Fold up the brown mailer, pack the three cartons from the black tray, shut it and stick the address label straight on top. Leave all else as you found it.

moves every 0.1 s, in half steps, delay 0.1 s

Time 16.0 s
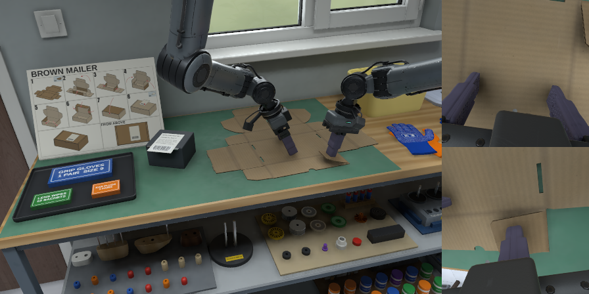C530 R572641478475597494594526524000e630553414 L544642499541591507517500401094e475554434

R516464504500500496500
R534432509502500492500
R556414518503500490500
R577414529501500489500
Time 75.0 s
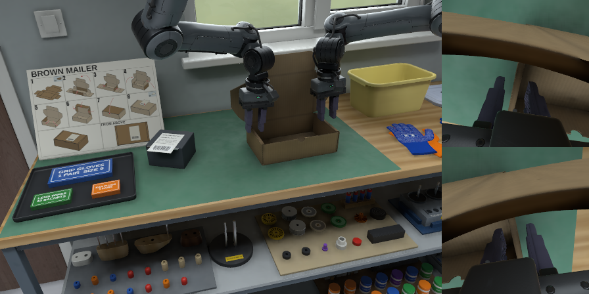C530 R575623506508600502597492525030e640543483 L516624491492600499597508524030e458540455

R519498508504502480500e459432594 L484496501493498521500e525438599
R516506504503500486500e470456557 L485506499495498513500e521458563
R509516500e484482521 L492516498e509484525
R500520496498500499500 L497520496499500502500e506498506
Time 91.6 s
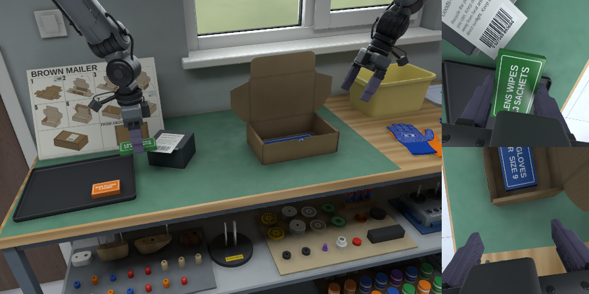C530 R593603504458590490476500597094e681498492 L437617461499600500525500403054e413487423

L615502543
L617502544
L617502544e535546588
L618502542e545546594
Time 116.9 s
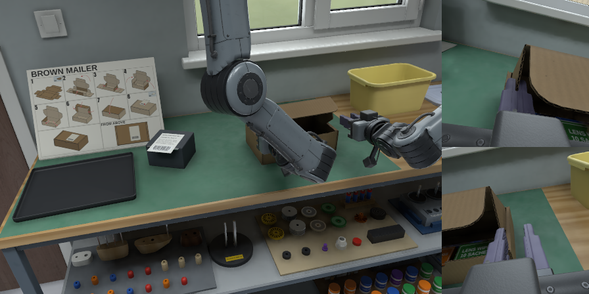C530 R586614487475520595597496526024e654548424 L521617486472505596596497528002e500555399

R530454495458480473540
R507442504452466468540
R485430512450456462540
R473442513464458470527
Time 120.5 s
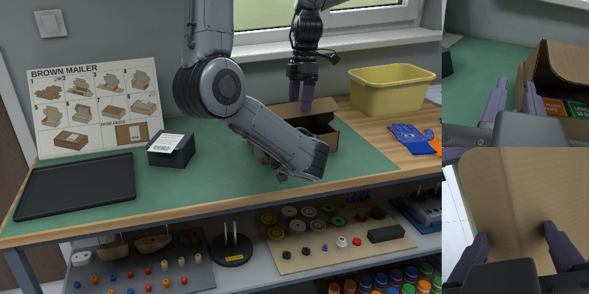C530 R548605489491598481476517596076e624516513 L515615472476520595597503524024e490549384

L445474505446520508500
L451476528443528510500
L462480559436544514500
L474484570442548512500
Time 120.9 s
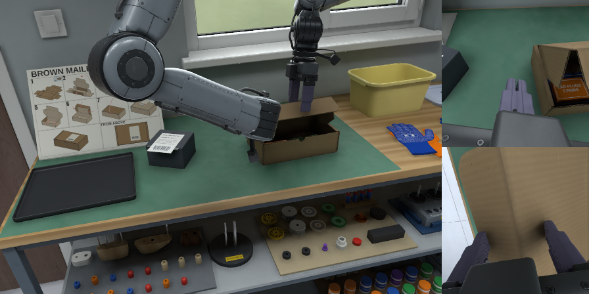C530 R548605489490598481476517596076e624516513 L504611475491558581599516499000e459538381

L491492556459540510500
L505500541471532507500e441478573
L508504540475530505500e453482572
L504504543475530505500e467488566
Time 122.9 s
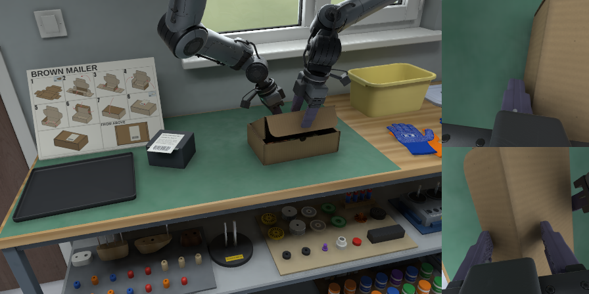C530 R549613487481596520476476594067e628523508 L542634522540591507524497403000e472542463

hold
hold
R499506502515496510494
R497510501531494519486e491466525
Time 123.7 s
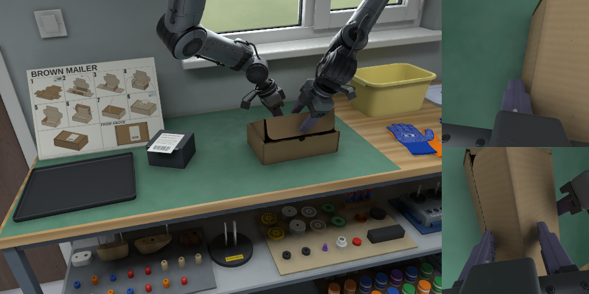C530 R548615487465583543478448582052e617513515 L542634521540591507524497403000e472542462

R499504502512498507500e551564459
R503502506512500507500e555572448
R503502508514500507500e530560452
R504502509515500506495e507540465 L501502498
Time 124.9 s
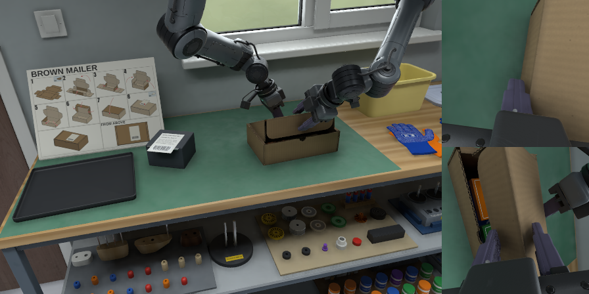C530 R549616489458571556481433571044e625530502 L542634521540591507524497403000e472542462

R501524494516500504503e493546449
R501520494508500502505e504530466
R501512494489502499500e538502493
R500502496472502492500e571482508
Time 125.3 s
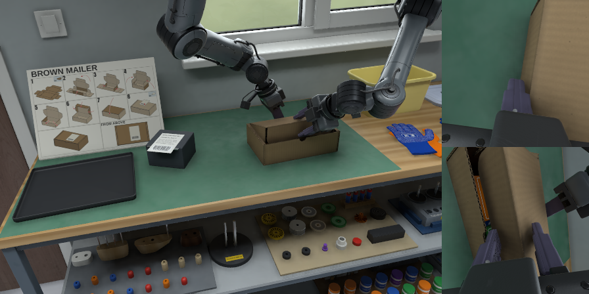C530 R549621487457566561482427566048e624539493 L542634521540591507524497403000e472542462

R499498497468500492500
R498496495467498494500
R499494493465498493500
R498494495466500491500
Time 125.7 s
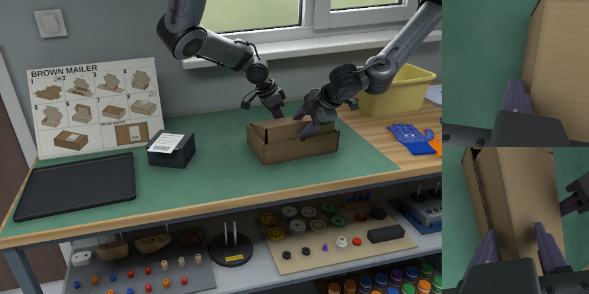C530 R549620486461581544479445581050e640535494 L542634521540591507524497403000e472542462

R500496496467500489500
R502496496470500489500
R503498499471502487500
R503500499469502486500
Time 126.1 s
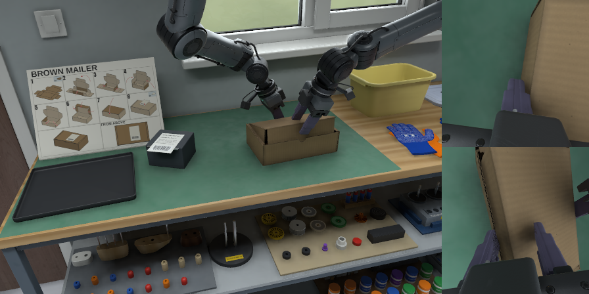C530 R549619485469592524476468591050e650537486 L542634521540591507524497403000e472542462

R504508497467502485500
R505518496464500483500
R503526495468500483500
R503530495477500483500
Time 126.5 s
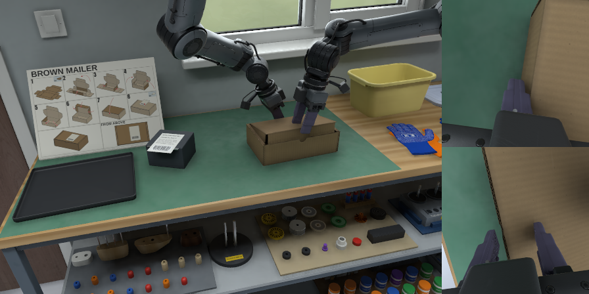C530 R550621485480598501474494596049e642544479 L542634521540591507524497403000e472542462

R502530496484500487500
R499526497492500494500
R501518498497500496500
L500500500
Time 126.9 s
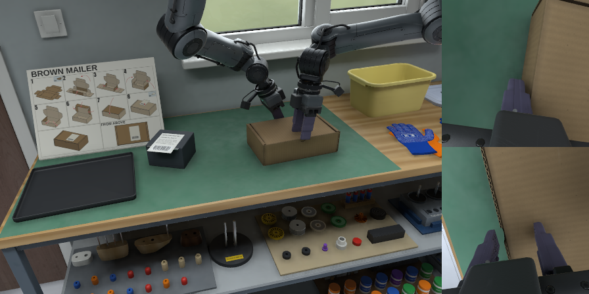C530 R550626484487599492474505597049e633546480 L542634521540591507524497403000e472542462

hold
hold
R499478497498500504497 L496462500
R502450501498500508500 L487424500502500501500
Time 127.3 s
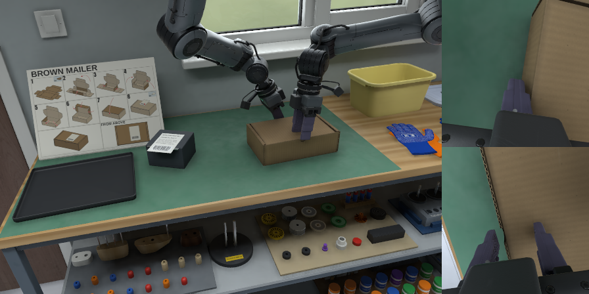C530 R550626484487599492475505597049e632546480 L542633521540591507524496403000e472542462

R512436515498500512500e541480517 L463410489510504498500
R529438527499500515500e560464532 L441412471519508499500
R548458534499500515500e577462521 L421434452529512497500
R561482543497500514500e584466499 L411456437536514496530
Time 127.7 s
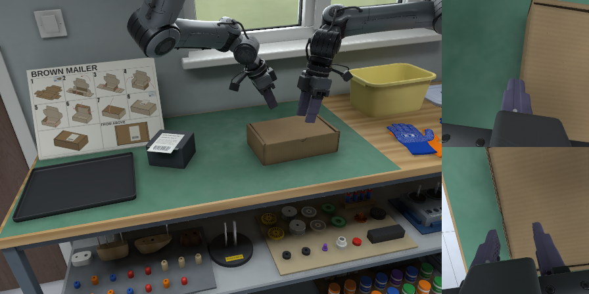C530 R555613488478597491474503597046e641542484 L532614517541590515520507402000e457539455

R568494547497500514500e583466488 L404466429539516495500
R568498552499500515500e578464485 L402468433539516495500
R567498553499502515500 L401470434540516496500
R566498551499502515500 L402470433540516496500
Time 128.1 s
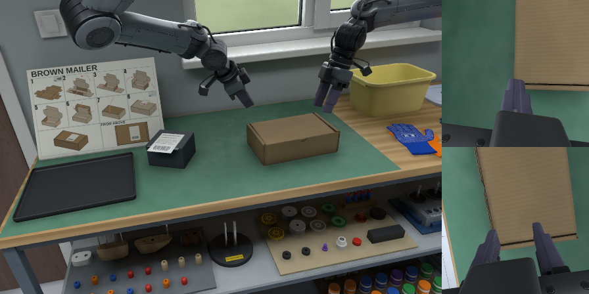C530 R570611499467594490474502597046e659534482 L511606503546582535510535407003e432527429

R559498542500500513500 L401472430540516496500
R548500534499500511500 L401474434541516495500
R527500521 L399478435541516495500
L395484433542516497500
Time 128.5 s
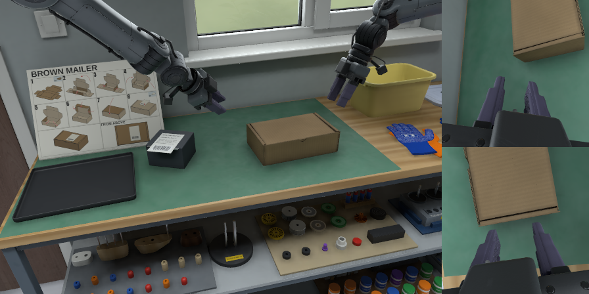C530 R582611508459591489475500597046e670527479 L490600488553567552501561421030e418503411

L396488431542516497500
R500500500 L396490431540516496500
L395492433540514496500
L394496435543514496500
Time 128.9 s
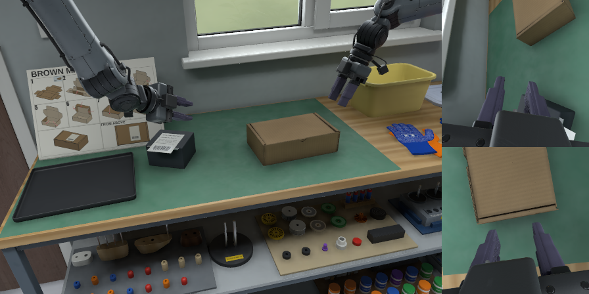C530 R582611508459590489475500597046e671527479 L467598473561548563494582443030e415490406

L399508435541516495500
L408528443538516497500
L433568465523510499500
L462602487
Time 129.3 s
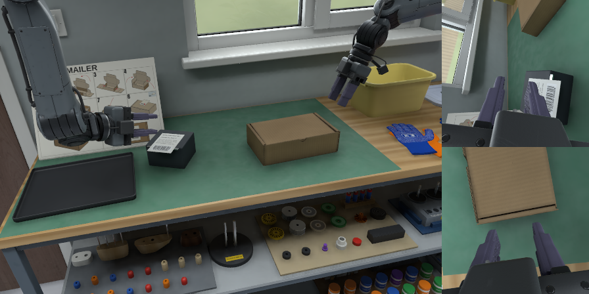C530 R582611508459591489475500597046e671527479 L445602460570529566491595469030e419501401

L487606507
L501590516
L503552511
hold
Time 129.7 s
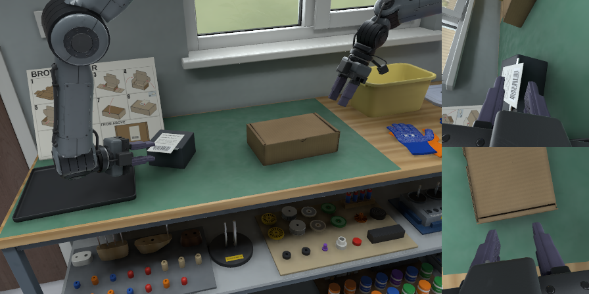C530 R582611508459591489475500597046e671527479 L443622462570526566492595470030e434527403

L496502498
hold
L504502505
L512510524
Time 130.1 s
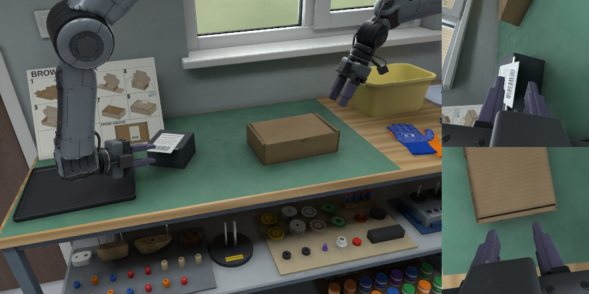C530 R582611508459591489475500597046e671527479 L443623462570527566491595470030e435529404

L518518543500500500492
L518516543
L509510530
L502506513
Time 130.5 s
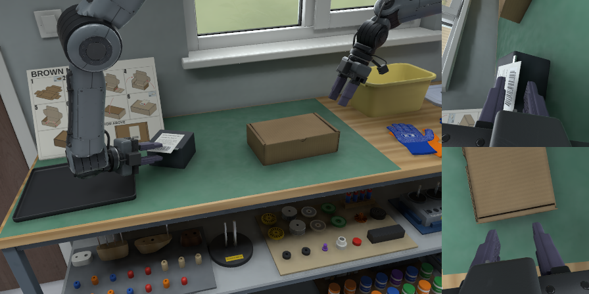C530 R582611508459591489475500597046e671527479 L446626470570527566492595470022e437532409

L501502503
hold
L498500499500500500478
hold
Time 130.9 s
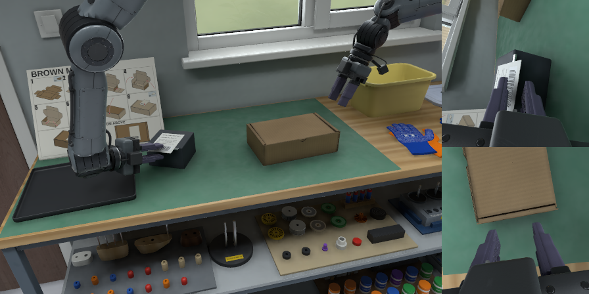C530 R582611508459591489475500597046e671527479 L446626471570527566492595470015e437532410

L500500500
hold
L500508500
L501494503
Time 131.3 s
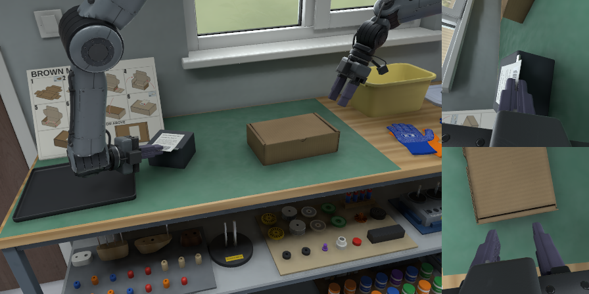C530 R582611508459591489475500597046e671527479 L446625471571525566492596472003e437532410

L502476505495498502500
L503456511
L509438518
L522430518499494502500
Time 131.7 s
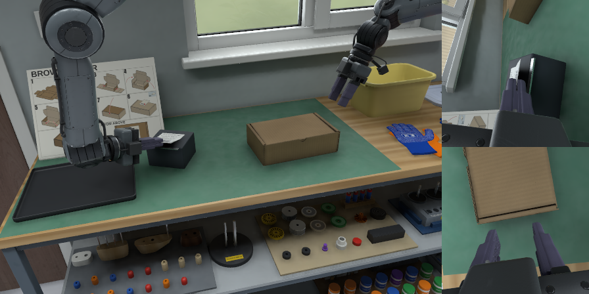C530 R582611508459591489475500597046e671527479 L447617473570526567492595471000e431525408

L543430518500488500500
L573456516500488500500
L596484519500486500500
L608498519501486498500
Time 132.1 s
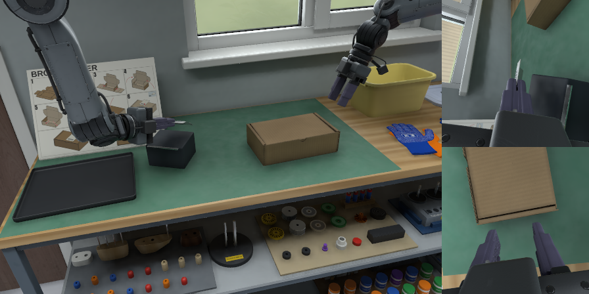C530 R582611508459590489475500597046e671527479 L459606477564528572493595470000e422510405

L607502516501486498500
L604504517500486500500
L604504517500486500500
L606504518500486500500
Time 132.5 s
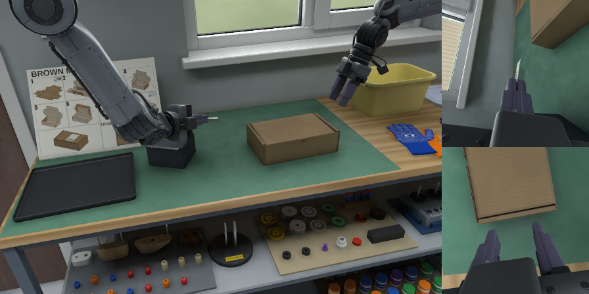C530 R582611508459591489475500597046e671527479 L483606481555527579497595469000e425514404

L606504518500486500500
L604502517500486500500
L604502517500486500500
L604502517500486500500
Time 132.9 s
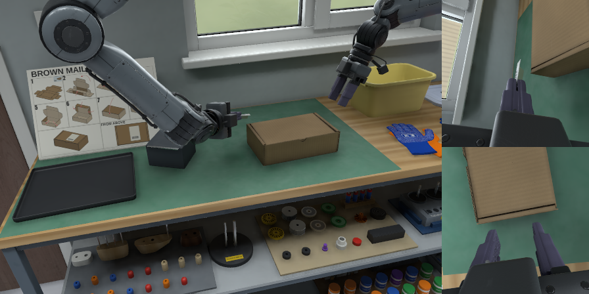C530 R582611508459591489475500597046e671527479 L506607485546527585501595469000e433526402

L606504518500486500500
L604504517500486500500
L605504515500486500500
L605502515500486500500
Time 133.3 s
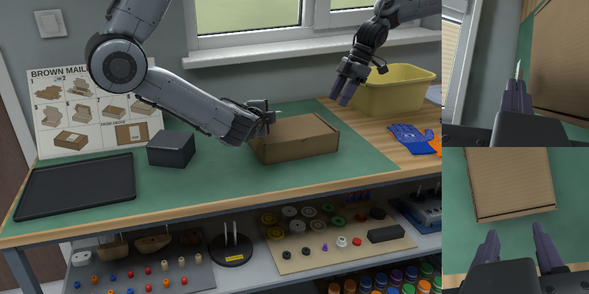C530 R582611508459591489475500597046e671527479 L530608489537527589504595470000e449540400

L603502516500486500500e599550505
L586502514500488500500
L564502511500490500500
L534502504
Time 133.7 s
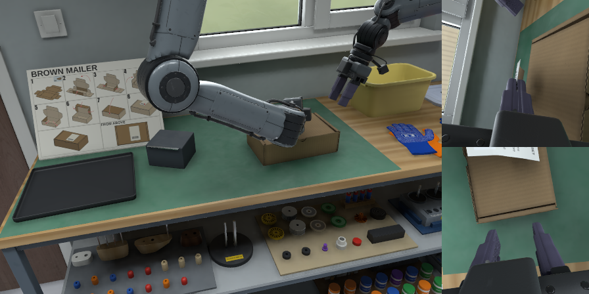C530 R582611508459591489475500597046e671527479 L550608492528526592507595471000e471551401

L511500501
hold
hold
L498514504500502500500
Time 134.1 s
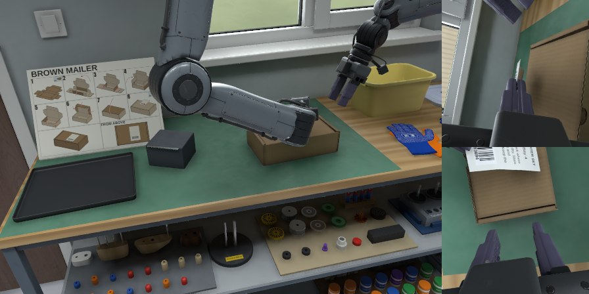C530 R582611508459591489475500597046e671527479 L553608492526527593508595470000e476553401

L497528505500504500500
L498530504500504500500
L502528496
L503530490
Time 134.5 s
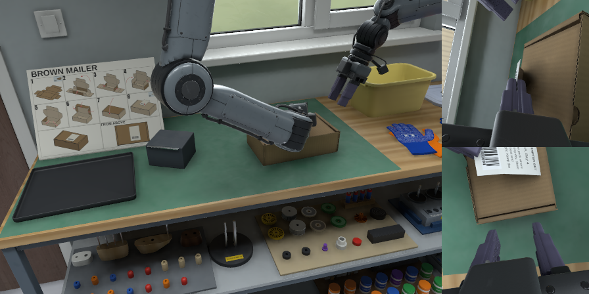C530 R582611508459591489475500597046e671527479 L553614493528527592507595470000e477553402

L502534488
L502536488
L502534488500500500512
L503516495
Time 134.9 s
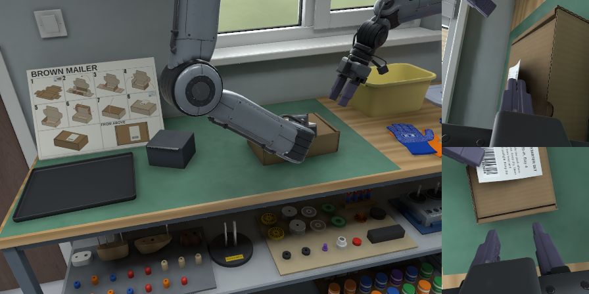C530 R582611508459591489475500597046e671527479 L553621491529526592507595470000e481554402

L500498500
L498490504
L499494502500500500508
L499496502
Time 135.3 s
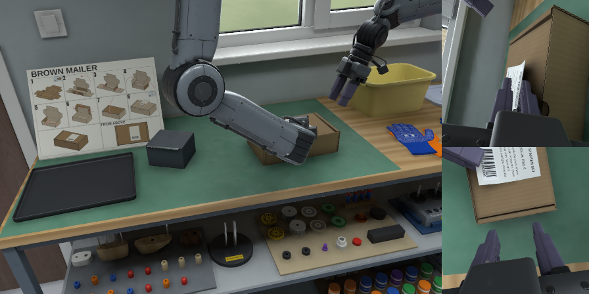C530 R582611508459591489475500597046e671527479 L553621490529526592507595470015e482554402

R496500500 L501498498
R476502499504500493500 L505492478
R453506495506500485500 L507482452
R431508489506500480500 L488468424
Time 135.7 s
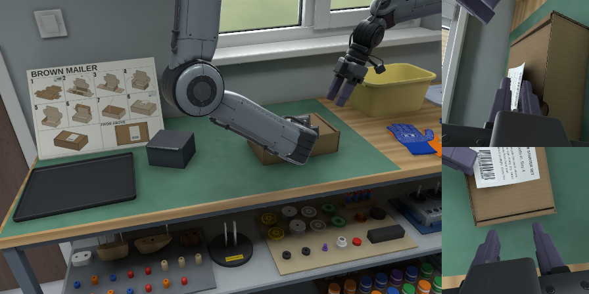C530 R578611508462592491475500597046e669528480 L554620487529526592507595471015e481554401

R421508490508500477500 L464454409
R419508491509498475500 L428454417
R421508492509500475500 L402460433500500500540e404448467
R424520494509500475500e383514538 L389462444500500500540e401442477
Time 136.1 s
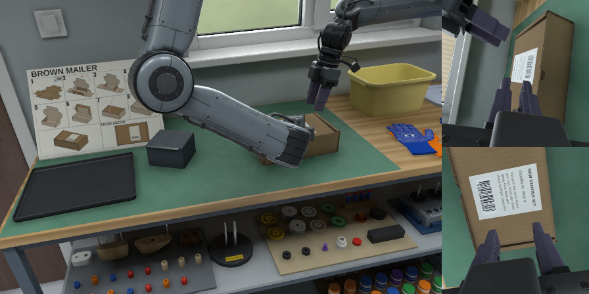C530 R562613506479598496474499597046e650536488 L543611469528527592507595470015e470547389

R434534492509500475500e385502539 L393464446500500500540e409438479
R460546495507500479500e409500522 L410470452503500499540
R484550501507500483500 L431476464503500499536
R499544502504500488500 L466486480
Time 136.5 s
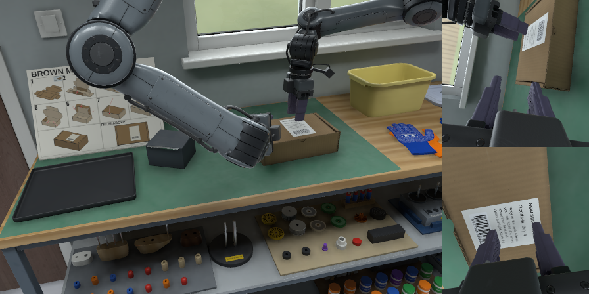C530 R549621505496600501474498596046e626537495 L522603458529527592507595470046e450534385

R501532498 L489496494
R503516499
R503502499
R503490499
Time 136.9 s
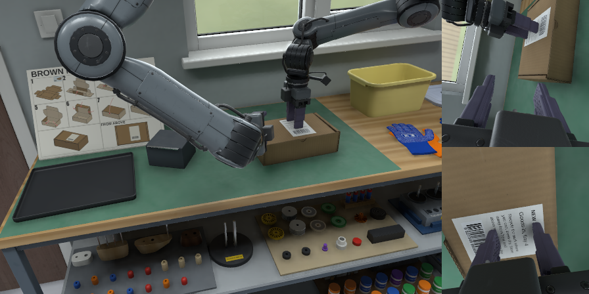C530 R549626505499600503474497596046e621538494 L519602456529527592507595470055e447531384

R503480495
R504484484
R508500472
R508516477
